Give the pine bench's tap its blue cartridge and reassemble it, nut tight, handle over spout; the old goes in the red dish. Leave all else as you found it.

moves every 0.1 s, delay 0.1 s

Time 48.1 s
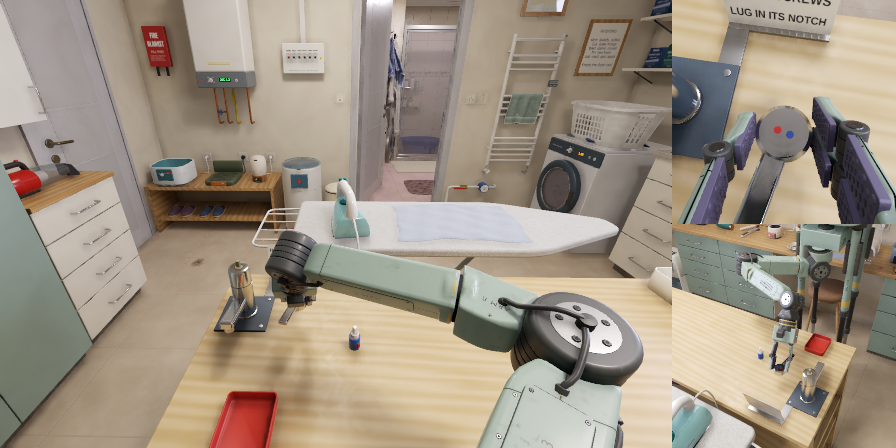C527 R478617388491580559599501513044e562566308

R509527498
R503520499
R501512500
R500507500
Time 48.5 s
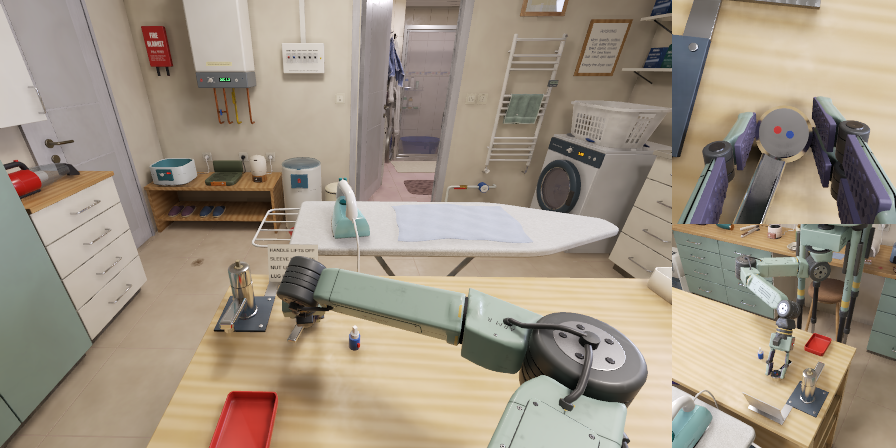C527 R482628387492580559599501511044e565572306

hold
R500500499500500500522
hold
R500500500
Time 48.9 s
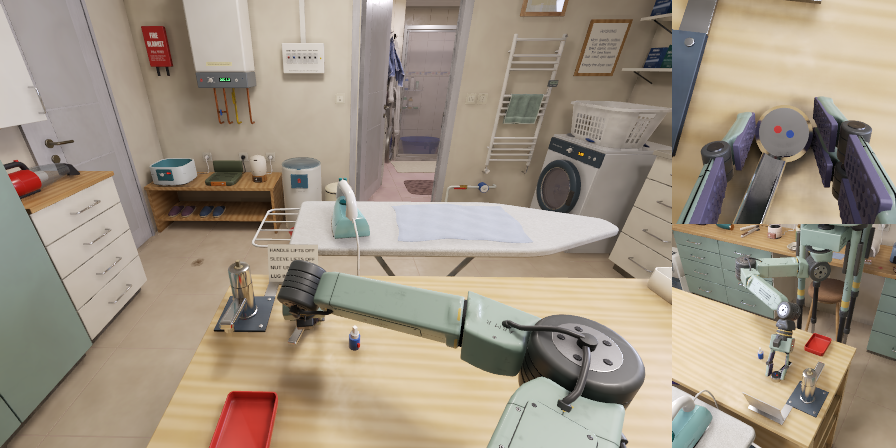C527 R482629387492580559599501512048e565573306

hold
hold
hold
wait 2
R500494498
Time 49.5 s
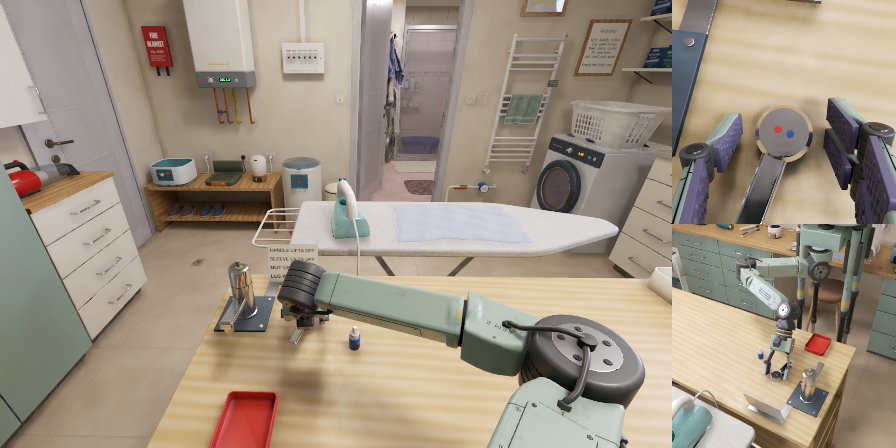C527 R482629387492580559599501512066e565573306

R500486496
R500475493
R497467493500500500504
R488460495501500500500
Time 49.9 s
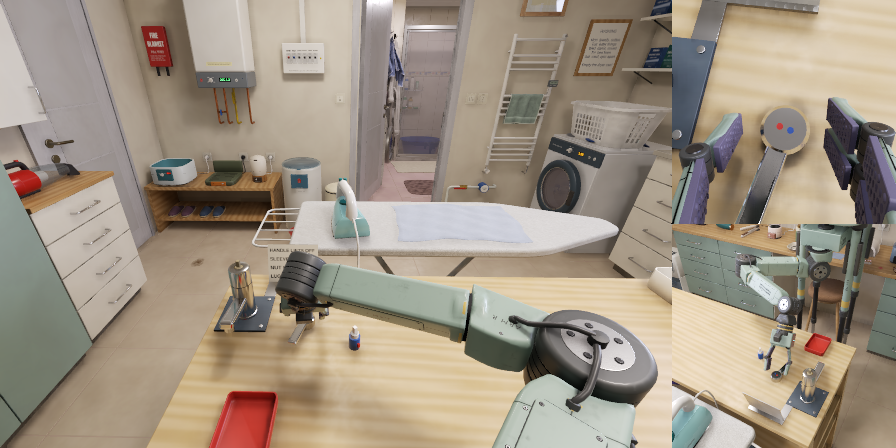C527 R481622385492580559599501511066e565571305

R477457499502500500500
R467457503502500500500
R460457506503500500500
R456459507504500500500
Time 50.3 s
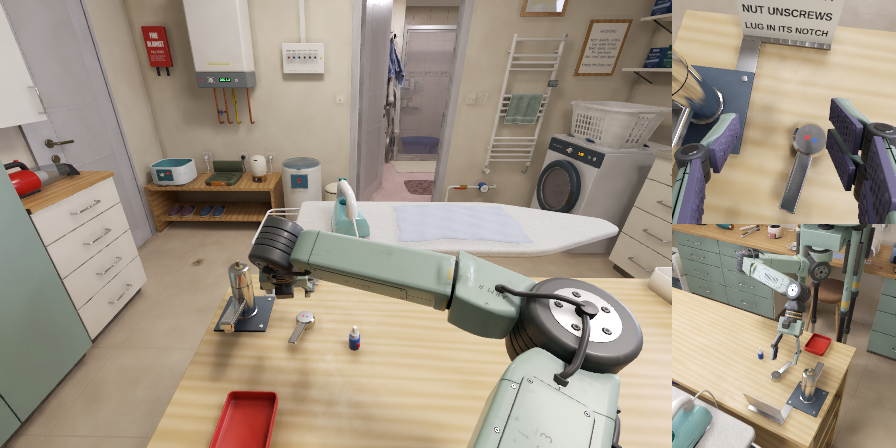C527 R472604385492579561599501511070e560562308

R454461507504500500500
R454466508503500500500e460489522
R457472508503500500500e460499523
R467486508e470504517
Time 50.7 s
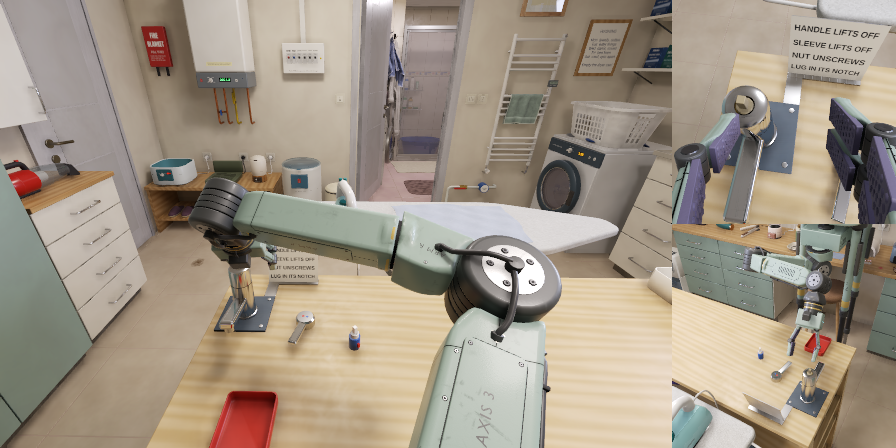C527 R453589388492576564599500511070e544554317

R477499508502500500500
R489513508
R496522507
R500526508
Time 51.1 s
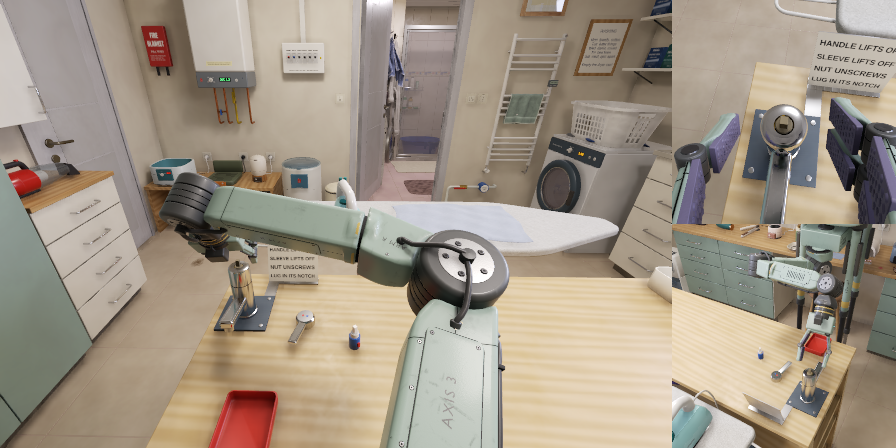C527 R445589391493575566599500511070e534555323

R499526507
R499523507
R499519505
R500513504
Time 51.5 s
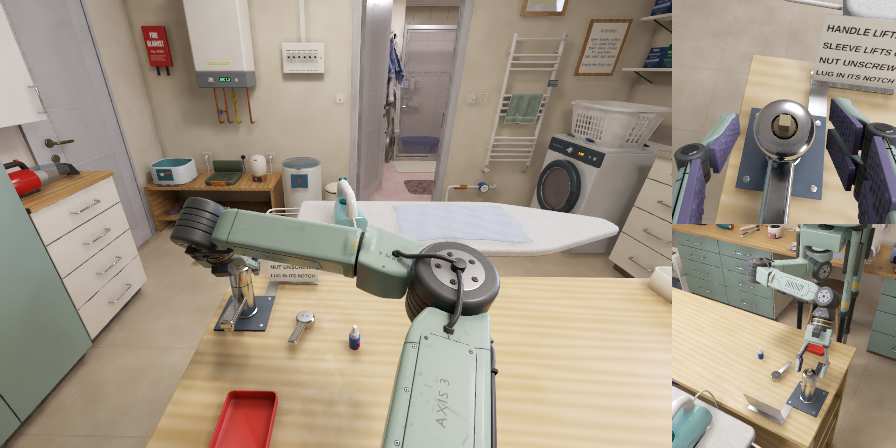C527 R444600394493575566599500511070e534560324

R500508502
hold
hold
R500500500500500500460
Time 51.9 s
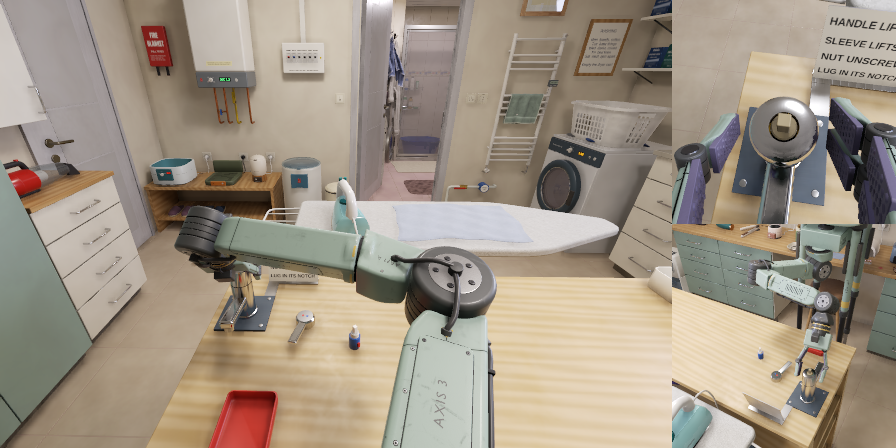C527 R444603395493575566599500511070e534562325

R500500500500500500460
R500500500500500500460
R500500500500500500460
R500500500500500500460
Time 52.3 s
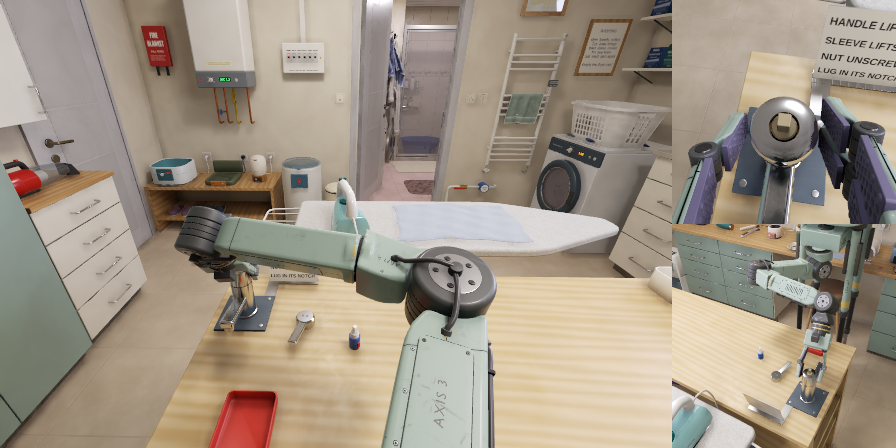C527 R444603395493575566599500511053e534562325

R500500500500500500460
R500500500500500500490
R500500500500500500490
R500500500500500500490
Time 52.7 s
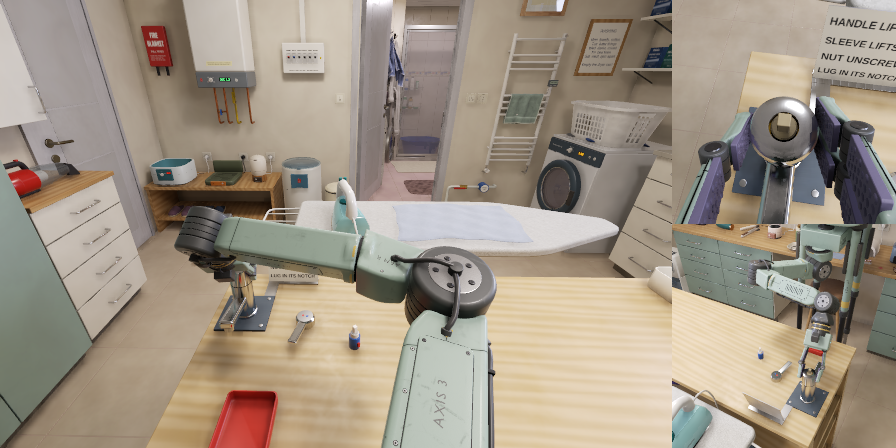C527 R444602395493575566599500511048e534562325

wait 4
R500496500
R500490500
R500482500
R500476500
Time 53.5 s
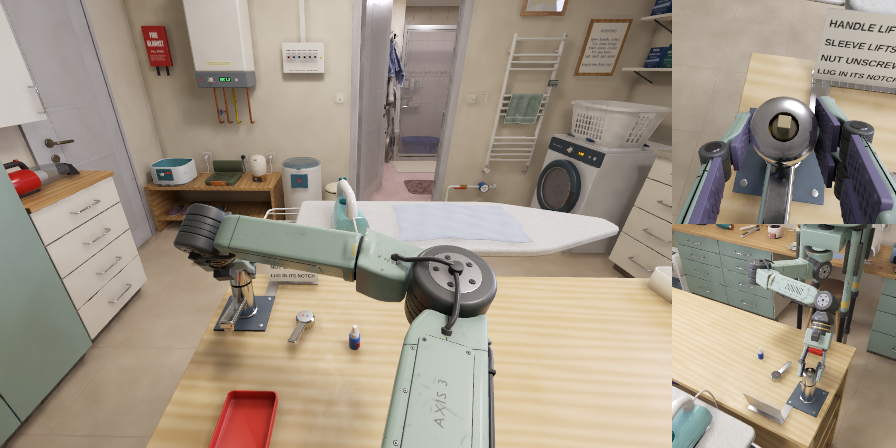C527 R444601395492575566599500511048e534561325

R500473500
R501472500
R504475501
R510477503501501500500
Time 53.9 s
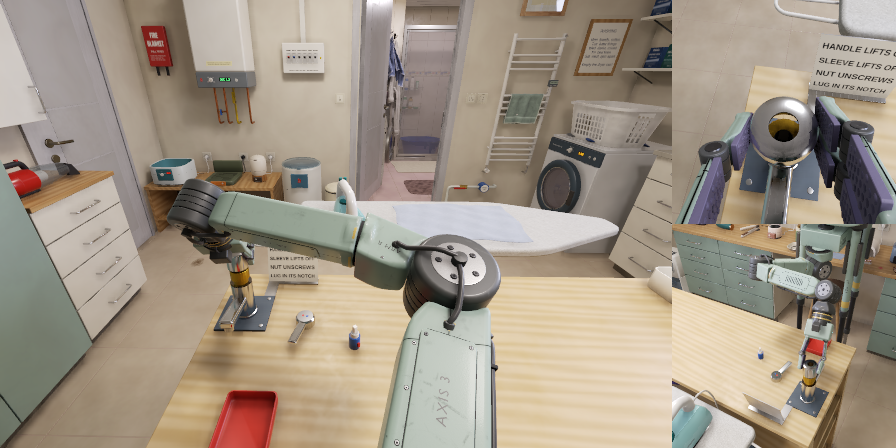C527 R444590395492575566599500511048e533557324

R524485506
R537493509500501500500
R546503512
R548511512500502500500
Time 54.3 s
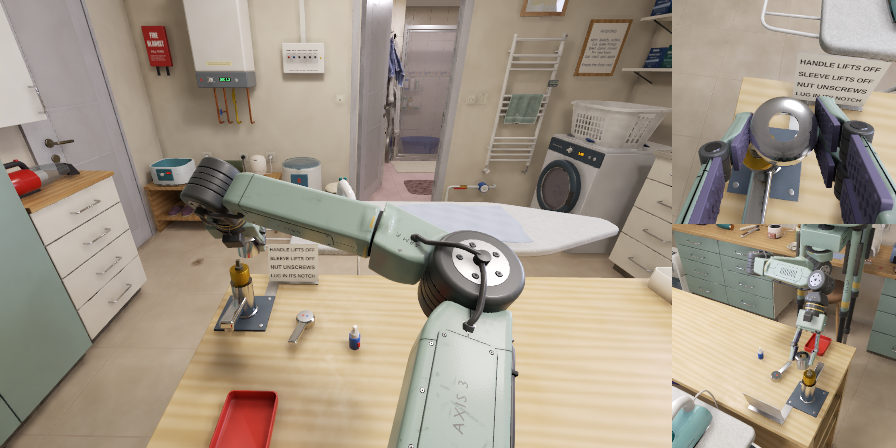C527 R453584397493574567599500510048e539555320

R546519512500502500500
R544525510500502500500
R542532510
R540538510500502500500
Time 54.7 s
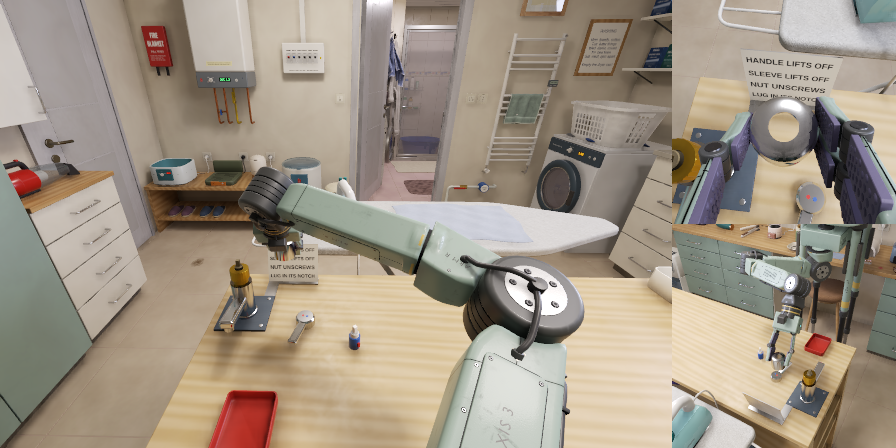C527 R472591402495574567600500508048e552560315

R538540510
R538541509500502500500
R537540508
R532538507500501500500
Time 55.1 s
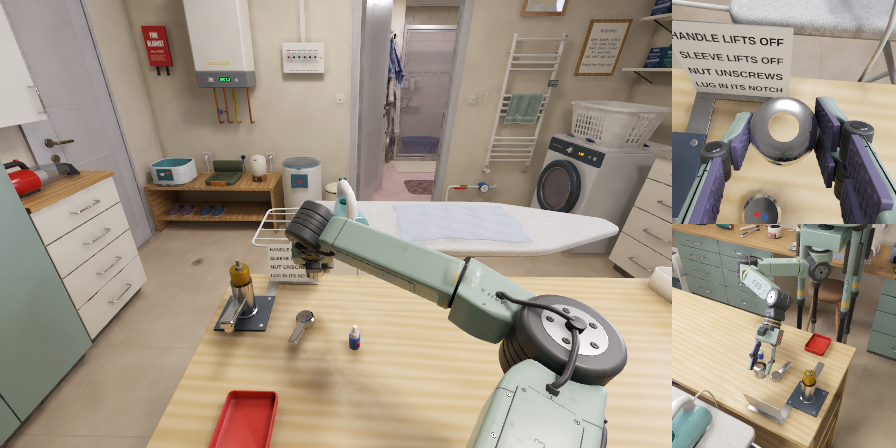C527 R489607406496574567600500506048e562570309

R525535506
R519533505
R510525502500501500500
R504520501
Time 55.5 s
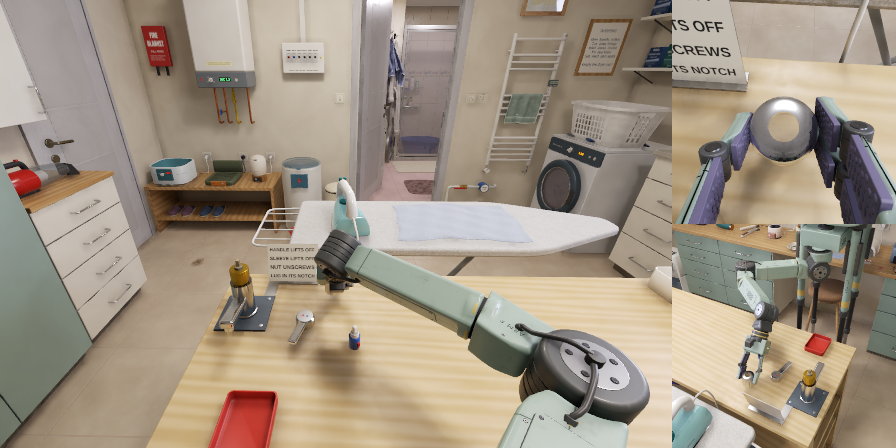C527 R500621409497574567600500505048e567579305

R500512500
R500507500
hold
R500500500500500500522
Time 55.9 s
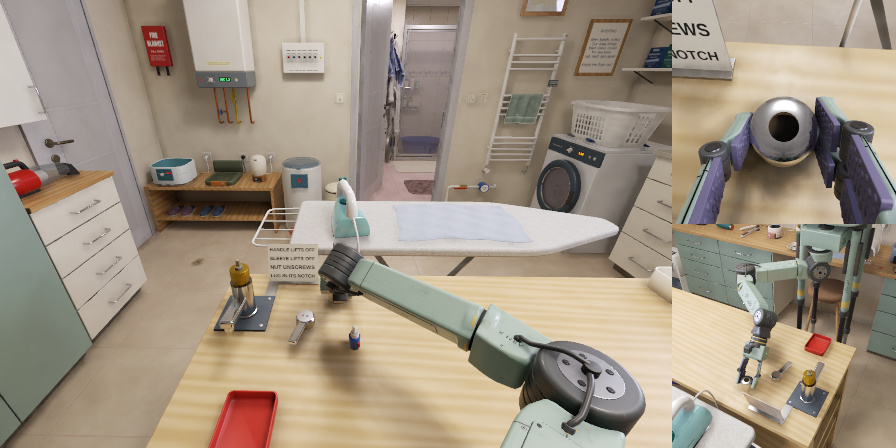C527 R501627409497574567600500504048e567582305

hold
hold
hold
hold
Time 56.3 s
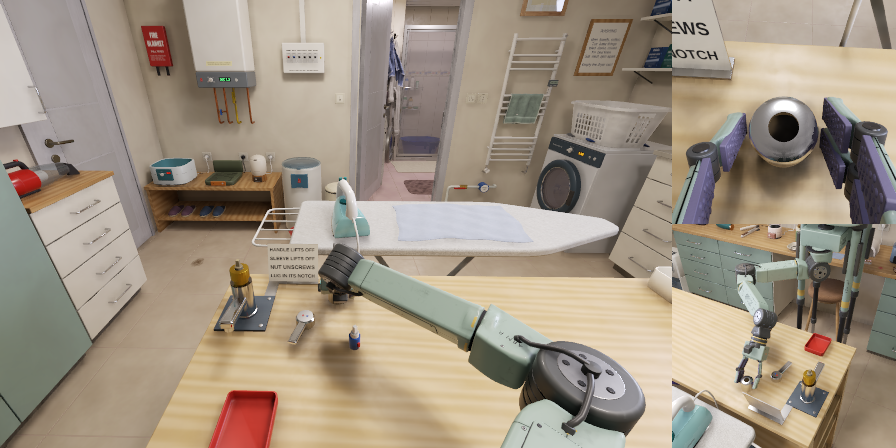C527 R501628409497574567600500504064e567582305

hold
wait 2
R500495498
R500488496
R500478493
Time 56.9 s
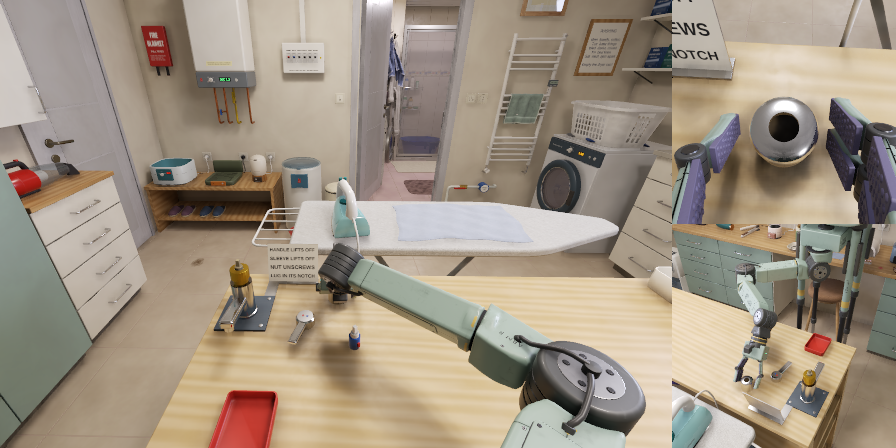C527 R501627409497574567600500504070e567582305

R499471491499500500500
R495467491497502500500
R489468491495504500492
R479472493492507500500
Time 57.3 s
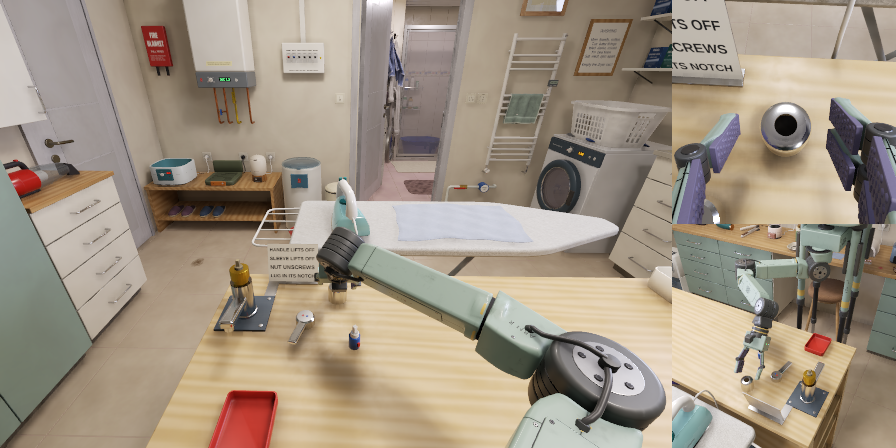C527 R500616405498575566600500503070e568576304

R470475494488511500500
R465477495486512500500
R462476495485513501500
R463477494486513502500
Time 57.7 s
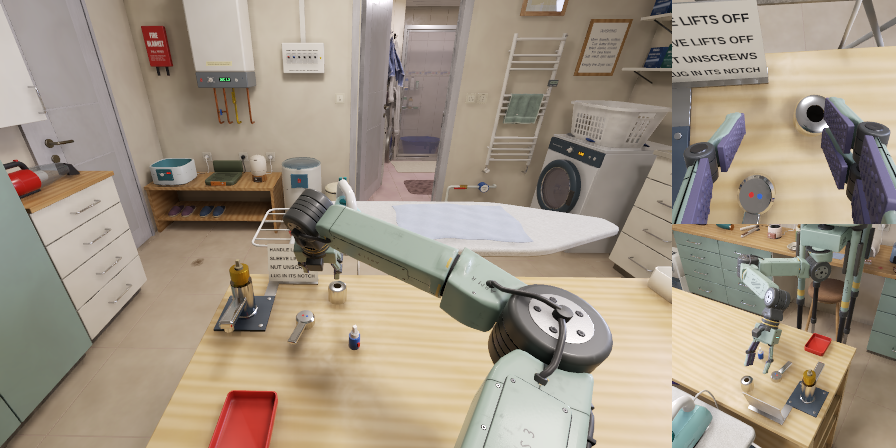C527 R489605403505584553599500490062e555565313

R462477494486513503500
R462479494486513504500
R460480494486513504500
R459483494486513505500
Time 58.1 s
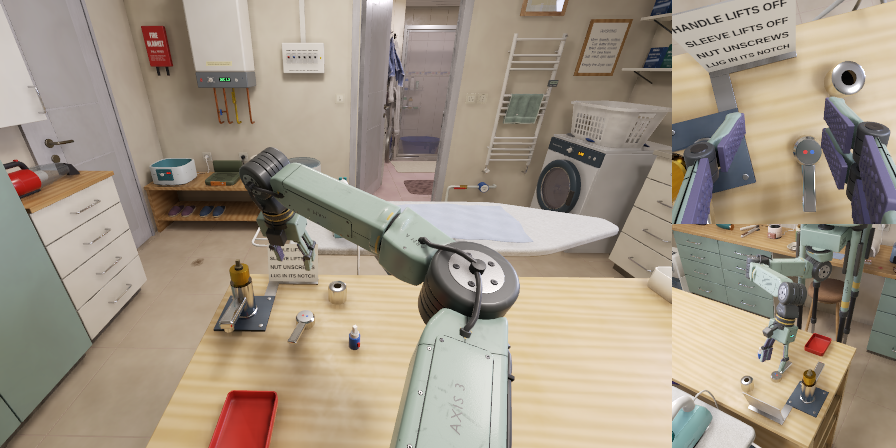C527 R474596400510594533596500471062e535558323

R459485494487513505500
R457486494487513506500
R460489494488512506500
R465495495490511506500
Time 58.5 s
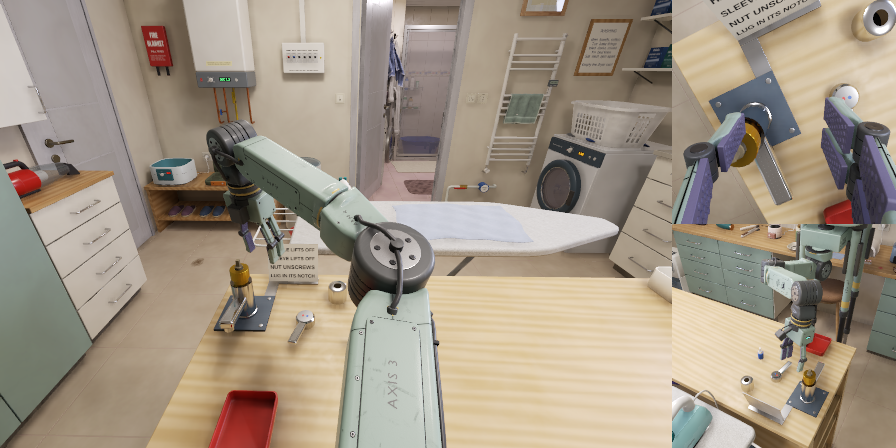C527 R457589398507599513589500454062e513555329

R473502496493508505500
R484512498496505503500
R492519499498502502500
R498523501
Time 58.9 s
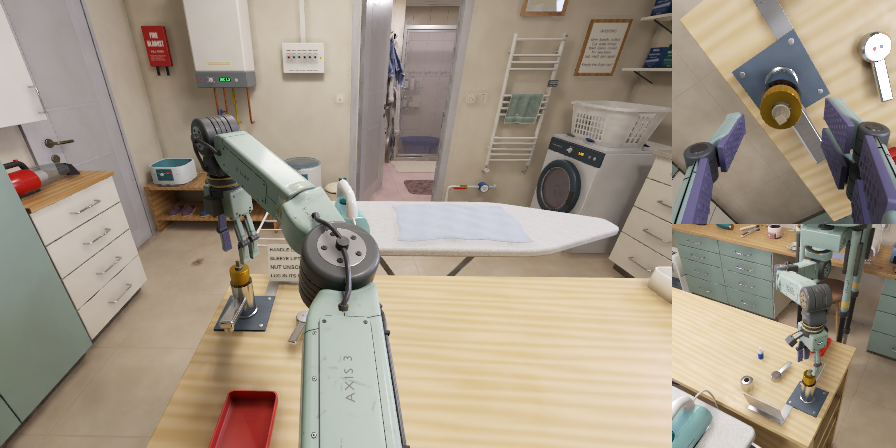C527 R445589396501600501583500444062e500556330

R500524501
R500521500500500500500
R500517500
R500512500
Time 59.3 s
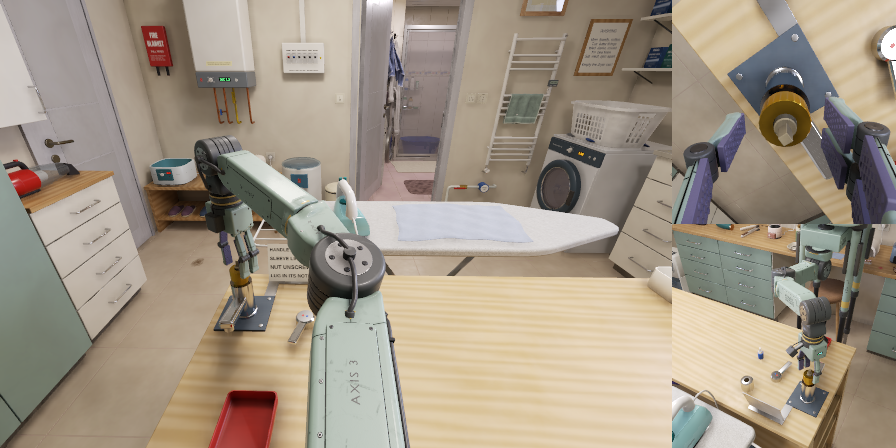C527 R444599396500600500582500443062e503561331

R501507500
R500503500
hold
hold
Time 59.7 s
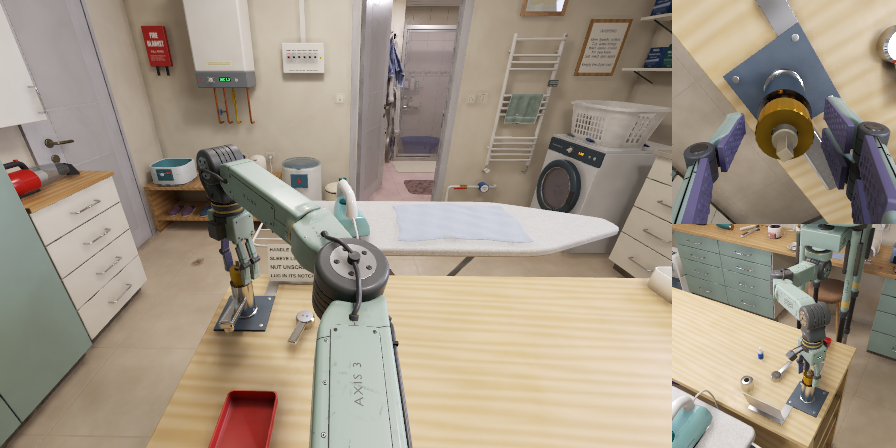C527 R444602396500600500582500443062e504563332

R500500500500500500460
R500500500500500500460
R500500500500500500460
R500500500500500500460
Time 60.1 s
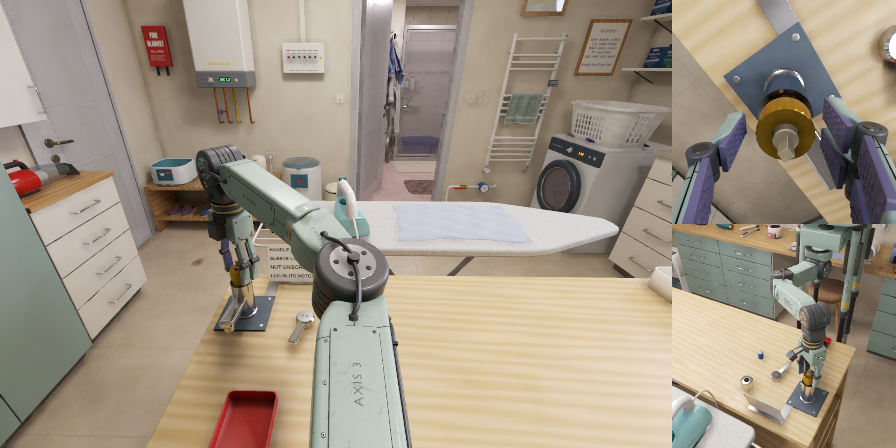C527 R444602396500600500582500443057e504563332

R500500500500500500460
R500500501500500500460
R500500501500500500490
R500500501500500500490
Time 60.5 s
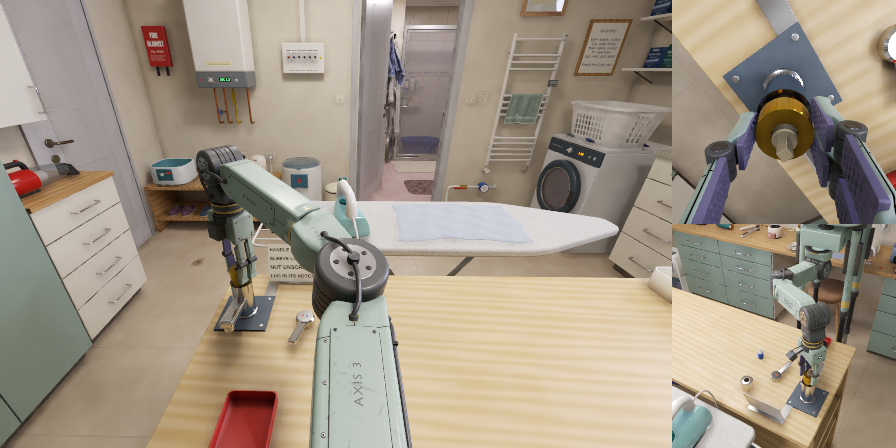C527 R444602396500600500582500443042e504563332

R500500501500500500490
hold
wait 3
R500500501500494500500
R500500501500486500500
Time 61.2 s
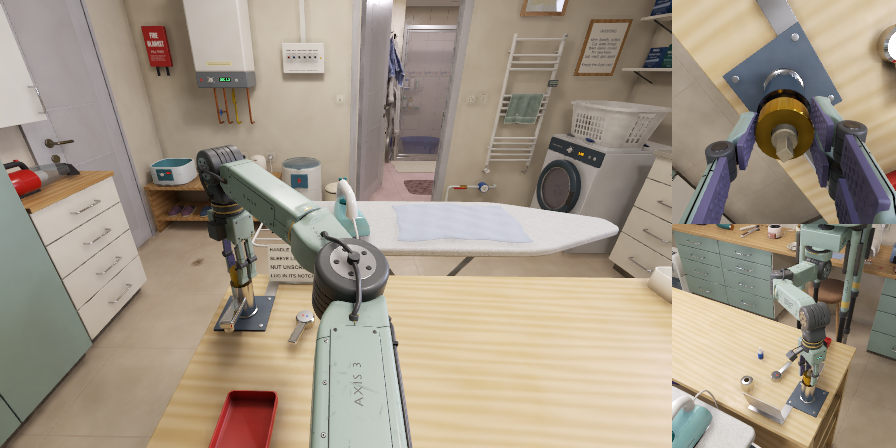C527 R444602396500600500582500443041e504563332

R500500501500475500500
R500499501500465500500
R500499501500455500500
R500499501500448500500
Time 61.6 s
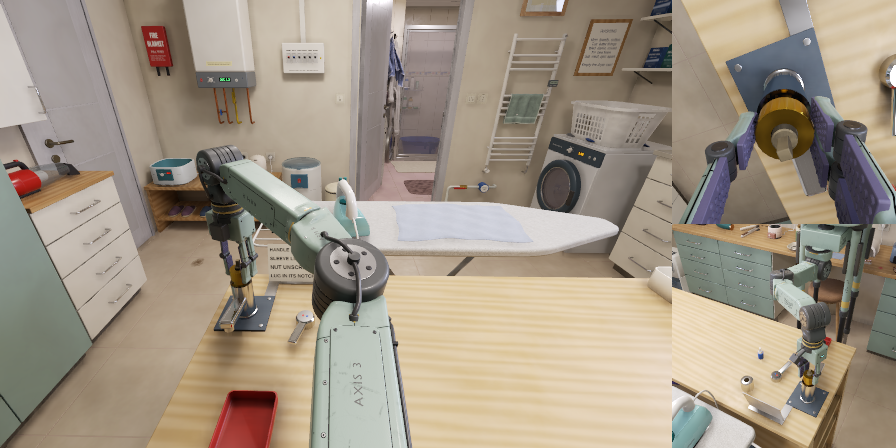C527 R444602396500600500596500471041e504563332

R500499501500444500500
R500499501500443500500
R500499501500444500500
R500499501500445500500
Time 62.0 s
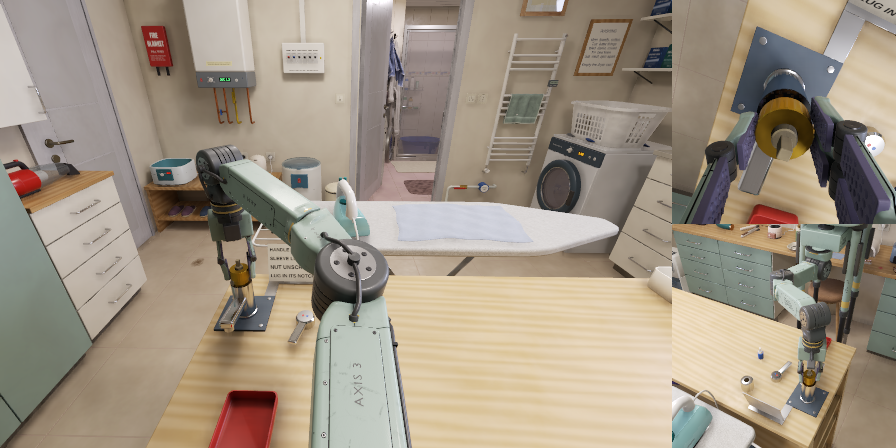C527 R444602396500600500590500545041e504564332

R500499501500443500500
R501499501500444500500
R501499501500445501500
R501499501500444501500
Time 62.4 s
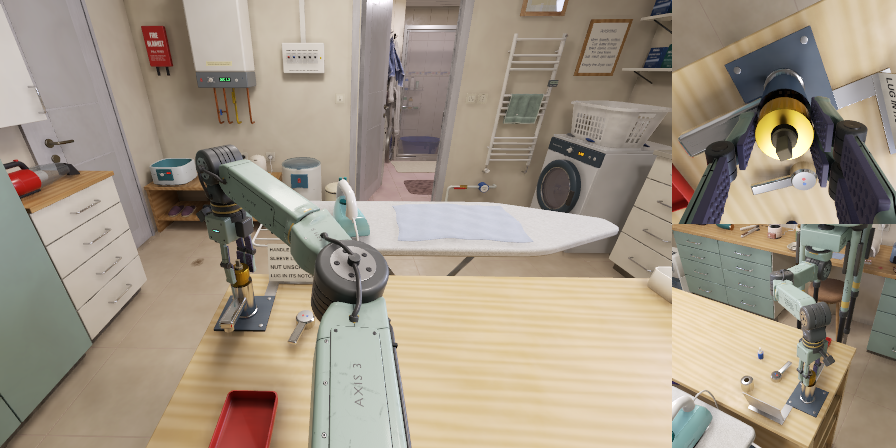C527 R444602396500600500532500595041e504564332

R500499502500444500500
R500499502500444500500
R500499502500443500500
R500499502500444500500
